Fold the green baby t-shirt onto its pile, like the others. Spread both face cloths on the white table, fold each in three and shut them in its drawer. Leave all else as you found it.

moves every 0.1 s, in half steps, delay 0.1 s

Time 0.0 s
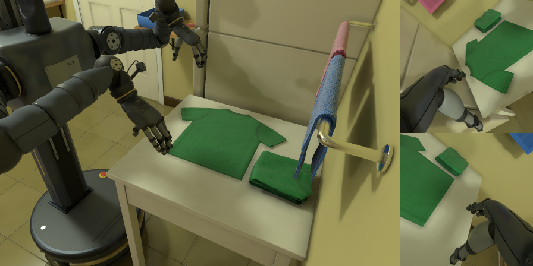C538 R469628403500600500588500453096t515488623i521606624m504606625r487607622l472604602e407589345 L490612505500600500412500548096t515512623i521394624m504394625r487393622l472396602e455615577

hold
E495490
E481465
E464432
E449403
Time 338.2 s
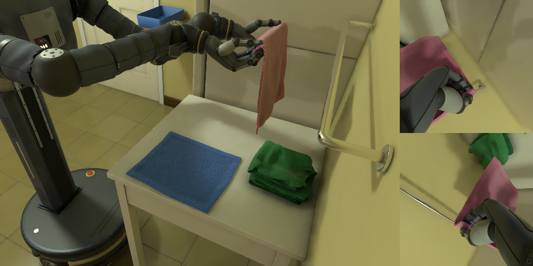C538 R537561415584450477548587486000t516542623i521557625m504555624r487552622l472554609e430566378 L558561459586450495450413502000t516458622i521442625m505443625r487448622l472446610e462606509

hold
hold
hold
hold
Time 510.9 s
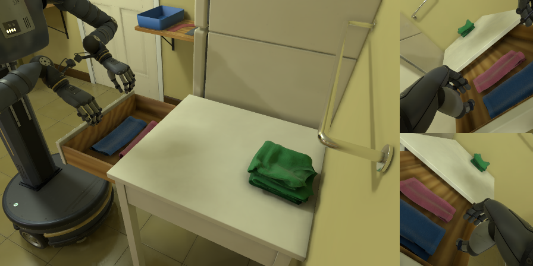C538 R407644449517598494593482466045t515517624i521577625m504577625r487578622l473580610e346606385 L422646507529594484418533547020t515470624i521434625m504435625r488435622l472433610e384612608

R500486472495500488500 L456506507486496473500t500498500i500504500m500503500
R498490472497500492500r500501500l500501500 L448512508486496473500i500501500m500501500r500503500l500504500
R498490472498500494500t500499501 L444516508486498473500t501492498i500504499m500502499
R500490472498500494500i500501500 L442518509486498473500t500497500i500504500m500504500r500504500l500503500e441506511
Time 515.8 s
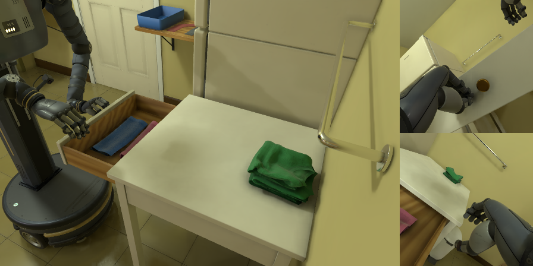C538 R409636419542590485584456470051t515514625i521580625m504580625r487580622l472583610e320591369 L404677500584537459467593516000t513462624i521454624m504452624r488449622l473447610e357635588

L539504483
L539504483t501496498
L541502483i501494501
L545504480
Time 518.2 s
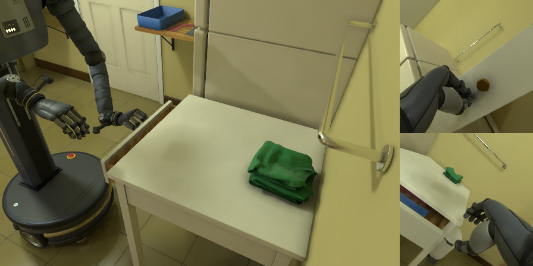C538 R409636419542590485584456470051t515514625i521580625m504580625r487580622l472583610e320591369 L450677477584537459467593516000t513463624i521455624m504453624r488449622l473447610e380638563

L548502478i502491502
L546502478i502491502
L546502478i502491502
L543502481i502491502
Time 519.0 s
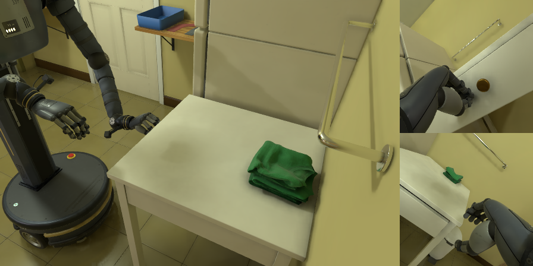C538 R409636419542590485584456470051t515514625i521580625m504580625r487580622l472583610e320591369 L462677472584537459467593516000t512463623i521456624m504453624r488449622l473447610e386637555

Li502491502
Li502491502
L516502495i502491502
L517502493i502491502
L519502492i502491502
L519502492i502491502
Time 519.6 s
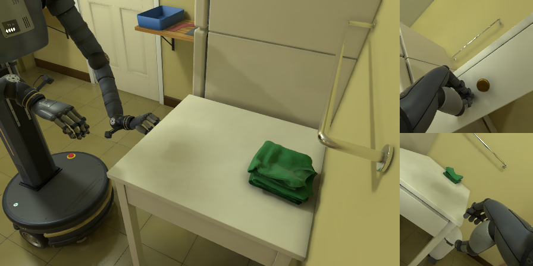C538 R409636419542590485584456470051t515514625i521580625m504580625r487580622l472583610e320591369 L463677471584537459467593516000t512463623i521456624m504453624r488449622l473447610e387636554

L519502492i502491502
L519502492i502491502
L519502492i502491502
L519502492i502491502
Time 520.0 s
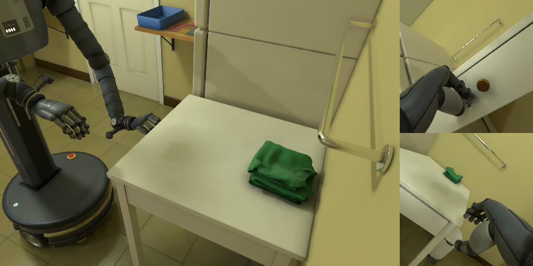C538 R409636419542590485584456470051t515514625i521580625m504580625r487580622l472583610e320591369 L464677471584537459467593516000t512463623i521456624m504453623r488449622l473447610e387636553

L519502492i502491502
L519502492i502491502
L521502492i502491502
L521502492i502491502
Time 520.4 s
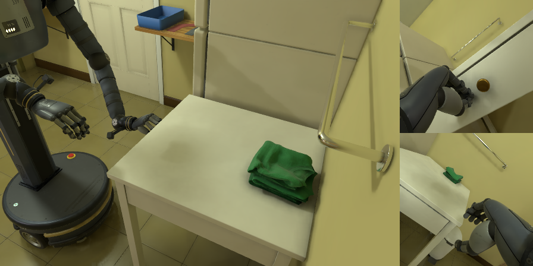C538 R409636419542590485584456470051t515514625i521580625m504580625r487580622l472583610e320591369 L465677470584537459467593516000t512463623i521456624m504453623r488449622l473447610e388636551

L519502492i502491502
L519502492i502491502
L519502492i502491502
L519502492i502491502
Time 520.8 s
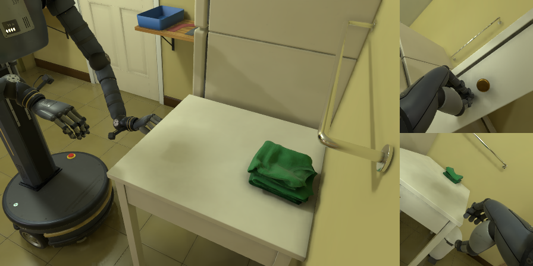C538 R409636419542590485584456470051t515514625i521580625m504580625r487580622l472583610e320591369 L467677469584537459467593516000t512463623i521456623m504453623r488449622l473447610e389635550

L519502492i502491502
L519502492i502491502
L519502492i502491502
L519502492i502491502
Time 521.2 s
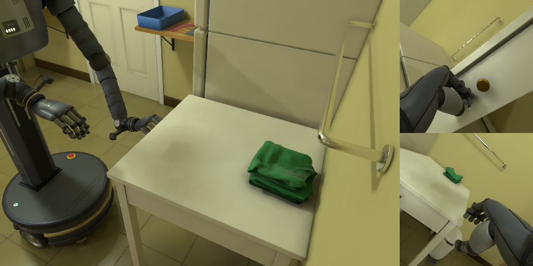C538 R409636419542590485584456470051t515514625i521580625m504580625r487580622l472583610e320591369 L468677469584537459467593516000t512463623i521456624m504453623r488449622l473447610e390635549

L519502492i502491502
L521504492t501496499i502491502
L523504490i502490502
L504504500i502490503
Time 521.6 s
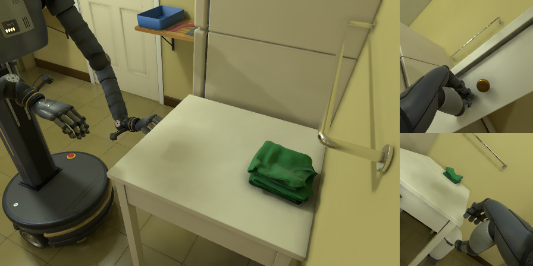C538 R409636419542590485584456470051t515514625i521580625m504580625r487580622l472583610e320591369 L469676468584536459467593516000t512464623i521457623m504453623r488450621l473447610e390635548

Li502490503
Li502492502
Li502492502
Li502492502
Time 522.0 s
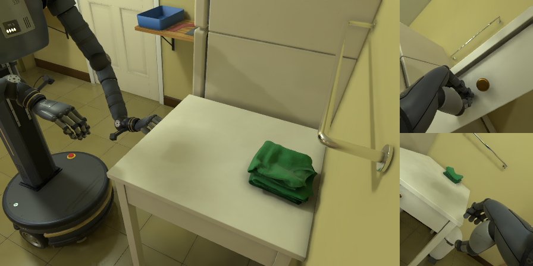C538 R409637419542590485584456470051t515514625i521580625m504580625r487580622l472583610e320591369 L468677469584537459467593516000t512463623i522455624m504452624r488449622l473447610e390635549

Li502492502
L504500500i503491502
L496500502500498502500t500499500i502489502m500497501r500498500l499498500
L486498505500498504500t500504500i502486502m500493501r500495500l500495500
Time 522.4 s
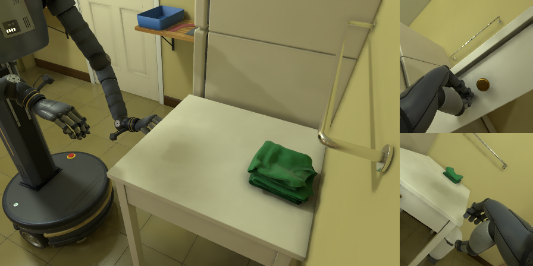C538 R409637418541590485584456470051t515514625i521580625m504580625r487580622l472583610e320591369 L468677469584537459467593516000t512463623i522454624m504451624r488449622l473447610e390635549

L477496510502500504500t500506501m500493501r500494500
L471498516502500504500t501507501i500487501m500493500r500493500l500495500
L469496516502500504500t501503501i499495500l500496500
L469496514502500506500t501503501i499496500m500495500r500495500l500494500
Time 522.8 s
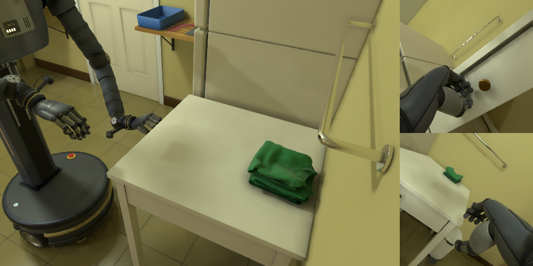C538 R409637418541590485584456470051t515514625i521580625m504580625r487580622l472583610e320591369 L463677471583540460464592517012t513468623i524438627m504443625r488442622l473441610e386637557

L467494517502500506500i499499499
L465490517502500506500t501504500i499496499m500494500r500495500l500494500
L465488519505500508500t501503500
L466486521505500510500t501505500i499495500m500493500r500494500l500494500
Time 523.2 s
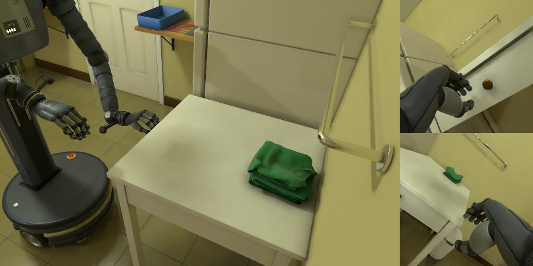C538 R409637418541590485584456470051t515514625i521580625m504580625r487580622l472583610e320591369 L456675475580545461459589519019t514471624i522435626m504437625r488437622l473435610e381637566

L468484521505500510500
L468480521505500510500t500506500i500495500m500494500r500493500l500494500
L468478521505502510500t500504500
L468476521503502508500t501505500i500495499m500494500r500494500l500494500
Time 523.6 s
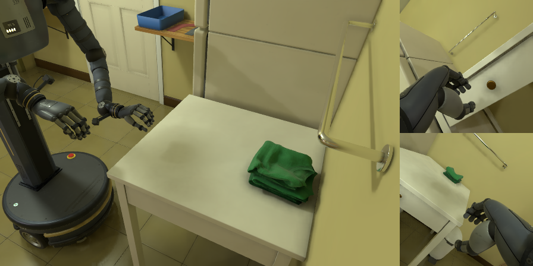C538 R409637418541590485584456470051t515514625i521580625m504580625r487580622l472583610e320591369 L449672479577552463453585522029t514475624i521431626m504431625r488431622l473430610e377637573

L472474522503500508500i499496500m500496500
L473474520505500508500t501505500i499495500m500495500r500495500l500494500
L475474518505500508500t500504500
L479474518503500508500t500505500i500496500m500495500r500495500l500495500
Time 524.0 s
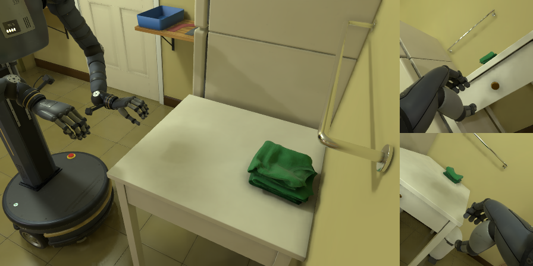C538 R409637418541590485584456470051t515514625i521580625m504580625r487580622l472583610e320591369 L442666484573559465447581526041t515481624i521425625m504425625r488424622l473422610e372635583

L481476516503500508500m500497500r500497500
L483478515502500506500t500504500i500496500m500496500r500496500l500497499
L485480513502500504500r500498500
L491484509502500504500
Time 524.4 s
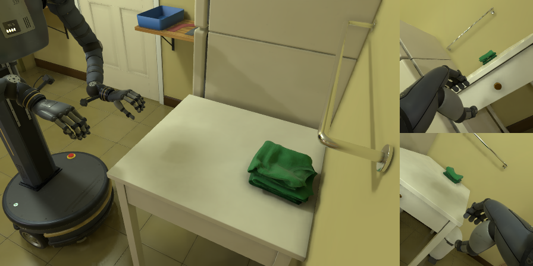C538 R409637418541590485584456470051t515514625i521580625m504580625r487580622l472583610e320591369 L437661488570563466443578527050t515485624i521421625m504421625r488420622l473418609e369633589

L494492504l500499500
hold
hold
hold
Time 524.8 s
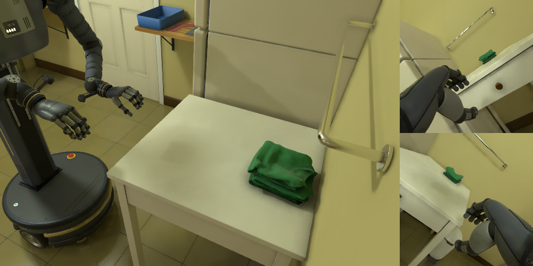C538 R409637418541590485584456470051t515514625i521580625m504580625r487580622l472583610e320591369 L436660489569564466442576528052t515487624i521420625m504419625r488419622l472417609e369632589

hold
hold
hold
hold
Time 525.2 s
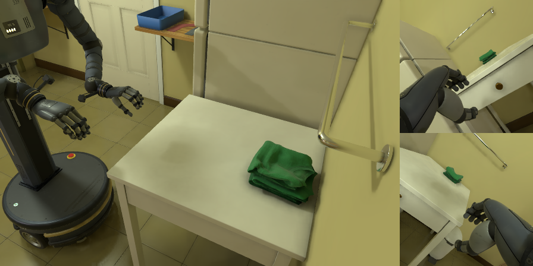C538 R409637418541590485584456470051t515514625i521580625m504580625r487580622l472583610e320591369 L436660489569564466442577528052t515487624i521420625m504419625r488419622l472417609e369632589

hold
hold
hold
hold
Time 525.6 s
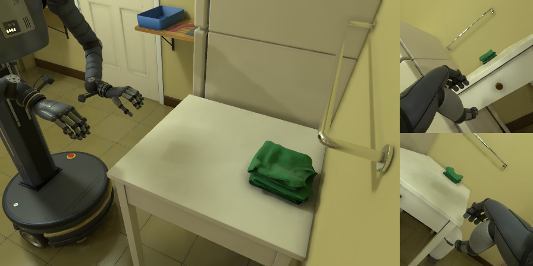C538 R409637418541590485584456470051t515514625i521580625m504580625r487580622l472583610e320591369 L436660489569564466442577528052t515487624i521420625m504419625r488419622l472417609e369632589

done
